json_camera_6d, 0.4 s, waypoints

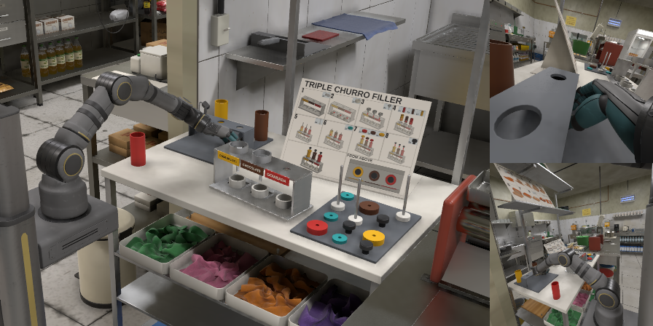R -36 -60 2235, 51 63 59, 69 11 -71, 22, tips 13 22 105, 17 57 105, 4 57 105. Base. Camera 890, 3 -91 -41
{"arm": {"position": [-0.036, -0.060, 2.235], "rotation": [0.513, -0.769, 0.381, 0.693, 0.110, -0.712], "gripper": 0.022, "thumb": [0.013, 0.022, 0.105], "index": [0.017, 0.057, 0.105], "middle": [0.004, 0.057, 0.105]}, "base": [0.000, 0.000, 0.000]}

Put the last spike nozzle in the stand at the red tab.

{"arm": {"position": [-0.034, -0.058, 2.238], "rotation": [0.511, -0.772, 0.379, 0.694, 0.111, -0.711], "gripper": 0.015, "thumb": [0.013, 0.028, 0.105], "index": [0.017, 0.054, 0.106], "middle": [0.004, 0.054, 0.106]}, "base": [0.000, 0.000, 0.000]}
